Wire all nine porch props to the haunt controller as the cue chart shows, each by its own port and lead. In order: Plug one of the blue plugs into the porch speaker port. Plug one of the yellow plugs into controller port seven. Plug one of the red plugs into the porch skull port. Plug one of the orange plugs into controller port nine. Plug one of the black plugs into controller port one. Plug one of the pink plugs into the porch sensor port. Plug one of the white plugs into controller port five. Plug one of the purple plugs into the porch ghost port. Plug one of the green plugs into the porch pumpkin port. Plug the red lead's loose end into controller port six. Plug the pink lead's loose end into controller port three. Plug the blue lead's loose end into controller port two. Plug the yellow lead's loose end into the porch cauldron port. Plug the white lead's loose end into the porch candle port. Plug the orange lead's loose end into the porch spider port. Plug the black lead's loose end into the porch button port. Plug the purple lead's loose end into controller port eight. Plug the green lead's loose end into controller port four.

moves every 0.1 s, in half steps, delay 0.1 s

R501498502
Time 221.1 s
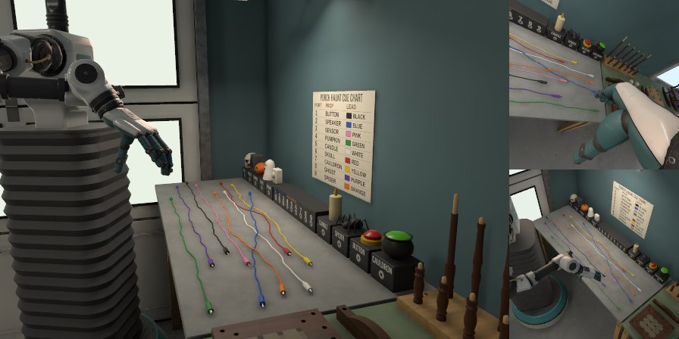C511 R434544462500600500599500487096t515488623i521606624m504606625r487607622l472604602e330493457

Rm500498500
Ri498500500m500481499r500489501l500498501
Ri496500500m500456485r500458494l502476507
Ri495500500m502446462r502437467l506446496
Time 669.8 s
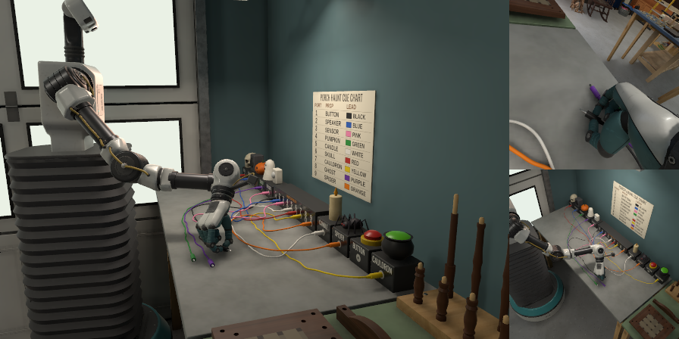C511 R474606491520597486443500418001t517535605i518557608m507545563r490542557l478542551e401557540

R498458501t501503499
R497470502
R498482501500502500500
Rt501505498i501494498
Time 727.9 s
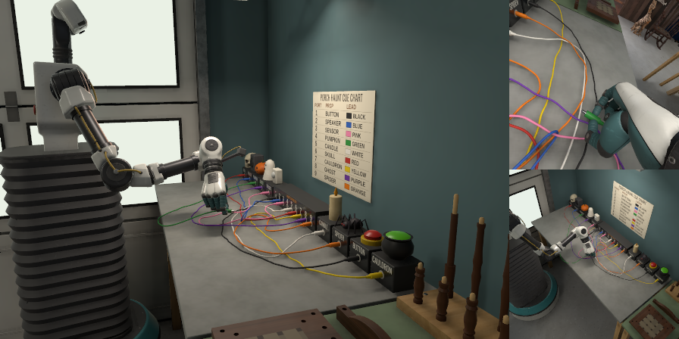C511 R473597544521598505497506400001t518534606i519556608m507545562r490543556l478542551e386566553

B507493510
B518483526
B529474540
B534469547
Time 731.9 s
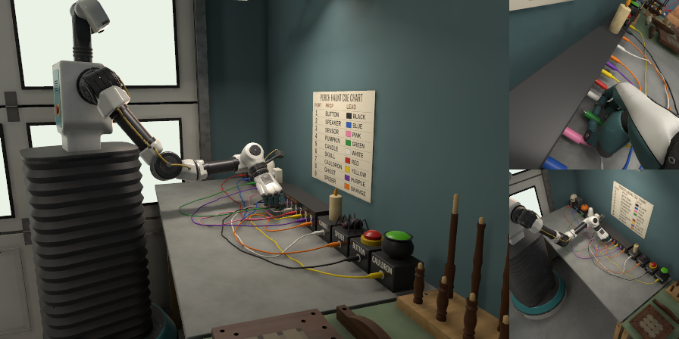C511 R517606580519597512538504408001t519534606i519556608m507545562r490543556l478542551e420563576

R500498500500496500500t501506497i501494497
R502498499500490500500t501505498i501495498
R504498500500488500500i501496498
R507500500t501506497i500495497
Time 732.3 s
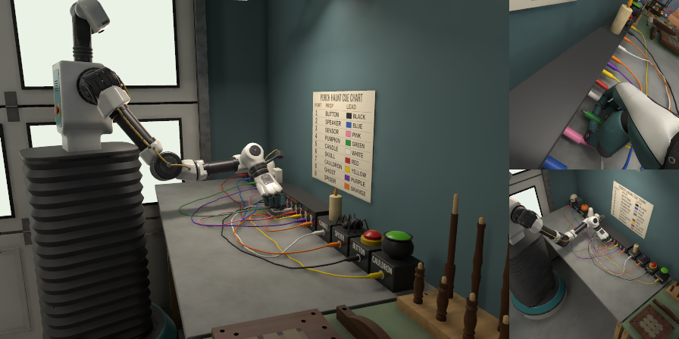C511 R517606580519597513541504409001t519534606i519556608m507545562r490543556l478542551e420563575

R510500501t501507496i501494496
R510498501t501509496i501493496
R507498500t501510495i501492495
Rt502511495i502491495
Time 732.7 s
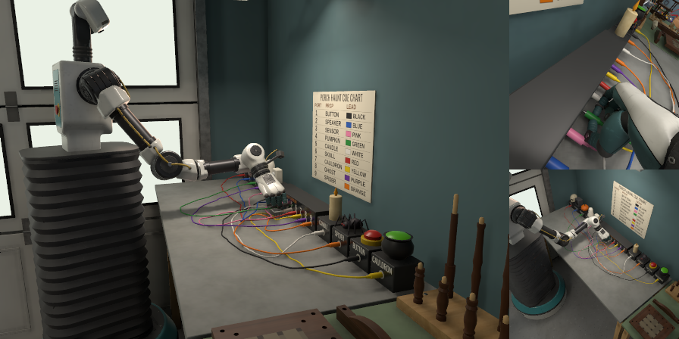C511 R519606581519597513544504410001t519534606i519556607m507545562r490543556l478542551e421563575

hold
hold
R501500497
R498498497
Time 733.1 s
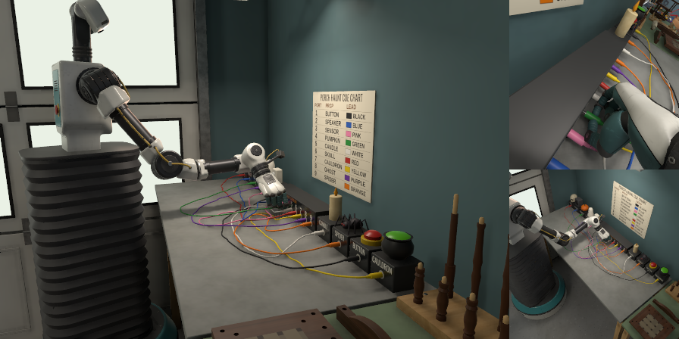C511 R519606581519597513543503410001t519534606i519555607m507545562r490543556l478542551e421563576

hold
R501498497
R503498498
R506498499
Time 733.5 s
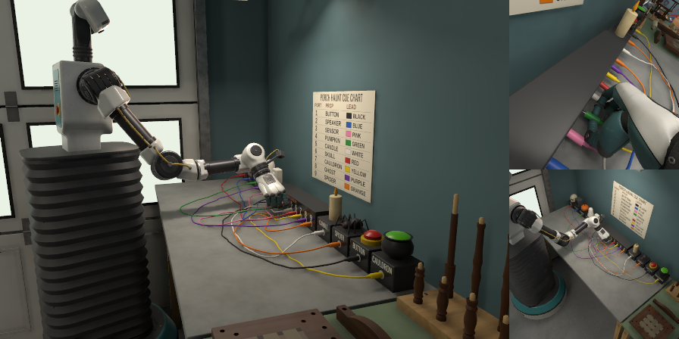C511 R519606581519597513543503410001t519534606i520555608m507545562r490543556l478542551e421563575

hold
R507498500
hold
R507498500
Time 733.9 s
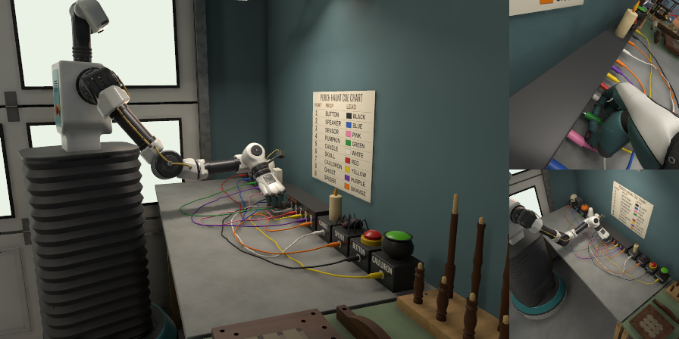C511 R519606581519597513543503410001t518534606i520555608m507545562r490543556l478542551e421562576

hold
hold
R502498496
R499498494
hold
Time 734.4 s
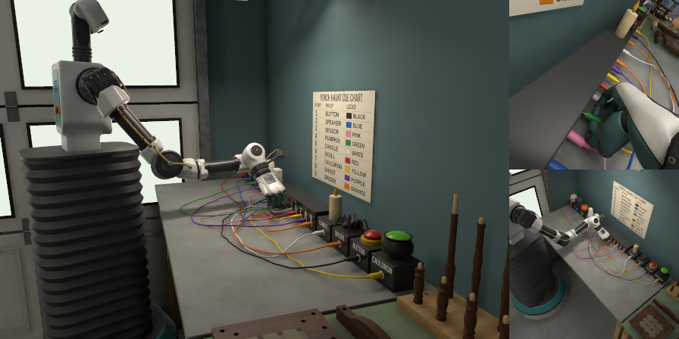C511 R519606581519597513544503410001t518534606i520555608m507545562r490543556l478542551e421562576

hold
R502498496
R505498497
R508498498
R508498498
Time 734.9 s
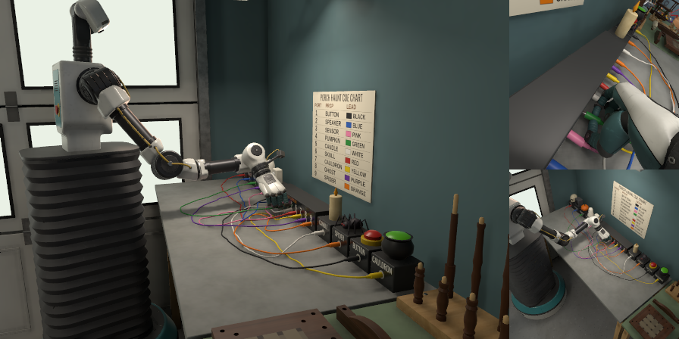C511 R519606581519597513544503410000t518534606i520555608m507545562r490543556l478542551e421562575

R508498498
hold
hold
Rt504517490i503486490m500500501r500500501
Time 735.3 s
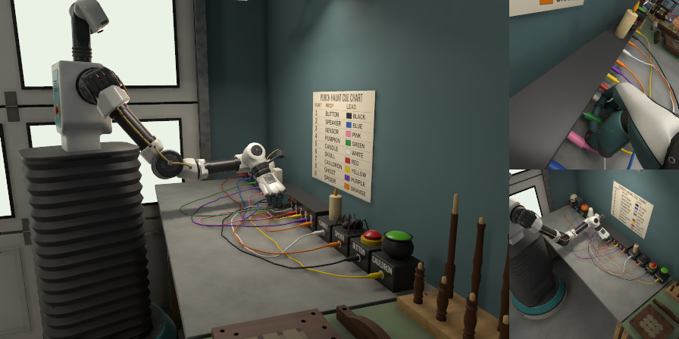C511 R519606580519597513543503410000t518534606i520555608m507545562r490543556l478542551e421562576

Rt505524484i504480484
R508498502501510502500
R509500507500522500500r500500499
R510500508502526499500
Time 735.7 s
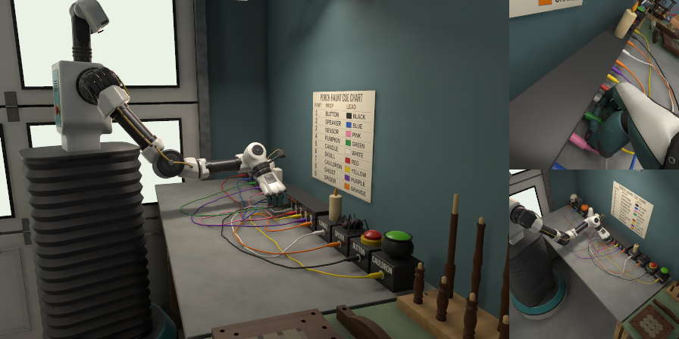C511 R520606581519597512542503409000t518535605i519555607m507545563r490543557l478542551e422562576

R511500510502520499500
R511496507503512501500
R513494506
R511496507
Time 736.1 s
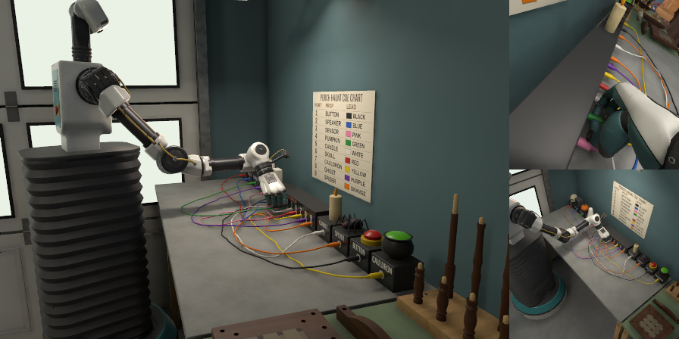C511 R520606581520597510529504404000t516536605i519555607m507545563r490543556l478542551e425559581

R512498509t505523484i505479483m500500499
R511500507
R510502505
R511500503
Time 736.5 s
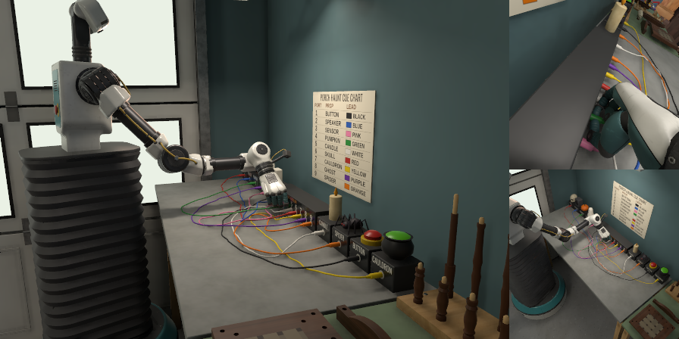C511 R521606582520597510528504404000t516536605i519555607m507545562r490543556l478542551e426558581

R513498502
R512498504
hold
R511498507
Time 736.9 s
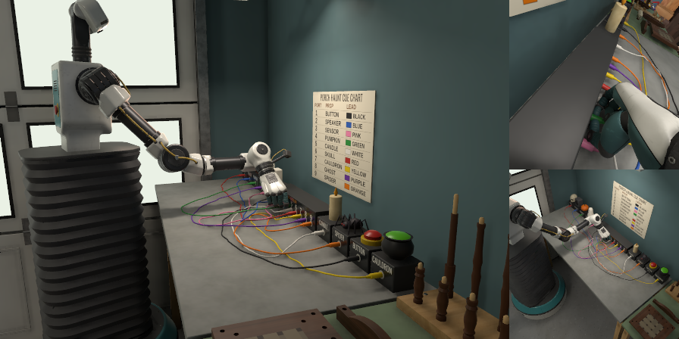C511 R521606582520597510528504404000t516536605i519555608m507545562r490543556l478542551e426558582

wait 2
R507498503t504518490i504483488
R503498501t501506497i501493497
R499500498499500498500t500499500i500501500
R496500498499500498500t501497501i500503500
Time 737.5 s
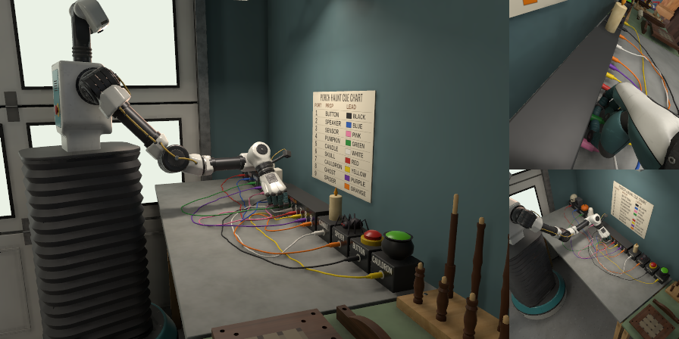C511 R521606582521597510528504404000t515536606i519556608m507545562r490543556l478542551e426558581

Rt500495500i499505499
R495500499t502492501i499509500m500499505r500498504l500498504
R489492497t502491501i498511501m500499506r500499504l500499503
R482482497500500500500t503491501i498511502m500500507r500500505l501498505
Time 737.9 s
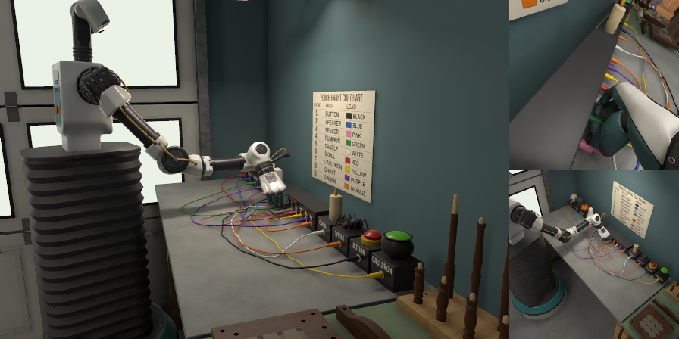C511 R521605581522597510529504404003t515533606i519557606m507544564r490542557l478541552e425559580

R475476494t502492501i499509502m500500506r500499505l500500503
R466470490t501499500i499505501m500500505r500500503l500500503
R452472487t499504499i500498500r500500502l500500502
R442474486t499505500i500496500r500500502
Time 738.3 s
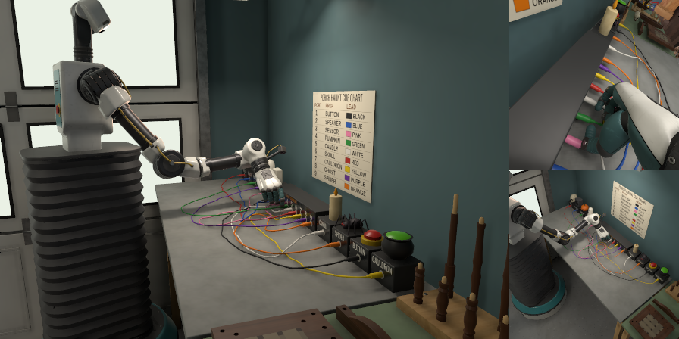C511 R516601580522597510529504404016t518525606i517569608m507544573r490541563l478540557e422562577

R447480485i501496500m500500501l500500501
R459484490l500500501
R475490494r500499501
Ri500499500
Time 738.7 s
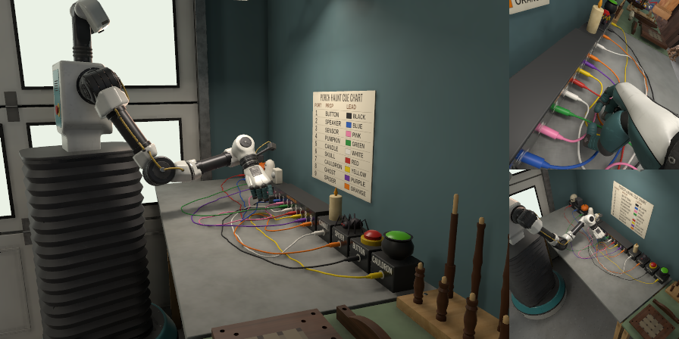C511 R507598577522597510529504404010t517530606i518565608m507544574r490541565l478540559e415567571

Rl501499501
hold
hold
R486476497502496496500t499489501i498512500
R473456493504492491500t497482508i497519508
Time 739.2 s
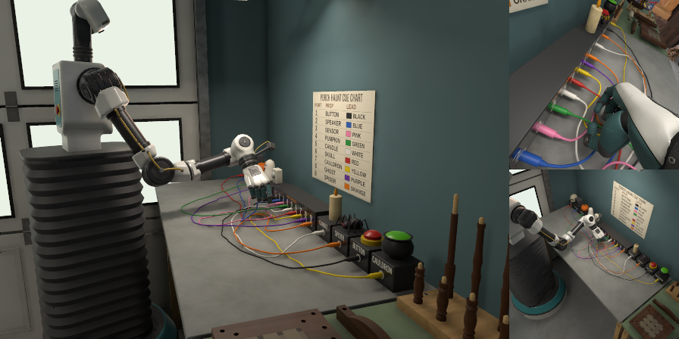C511 R507598577522597510529504404009t517530606i518564608m507544574r490540566l479539560e414567570

R454438486503490486500t498483508
R440432482505488485500t497490506i499509505
R432432480506488487500t500496502
R430440481504490488500
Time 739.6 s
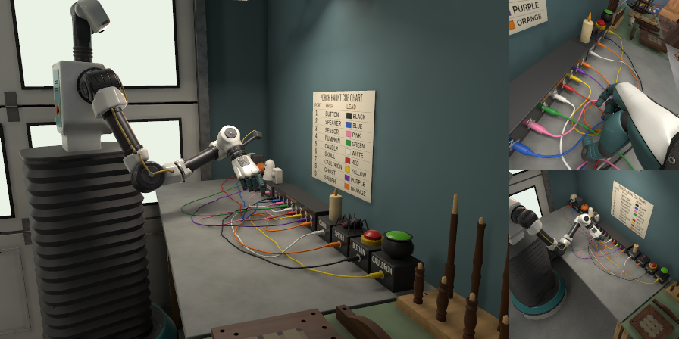C511 R498586574529594515536504407039t514510615i515584616m507544574r490540566l479539560e408570561

R440454485504492491500
R454466490503494493500
R475480494
hold
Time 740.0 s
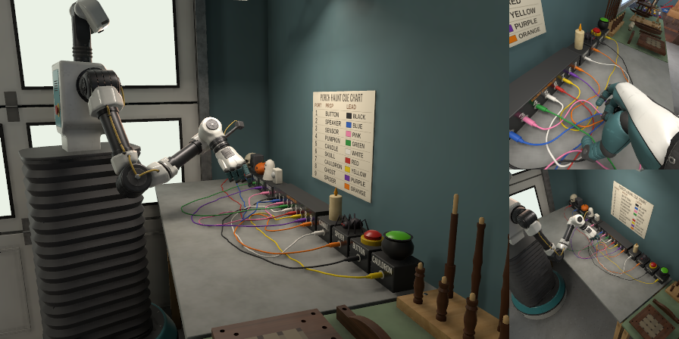C511 R488578571534592519541504409039t515510615i515584616m507544574r490540566l479539560e401570548

R498496501
hold
hold
hold
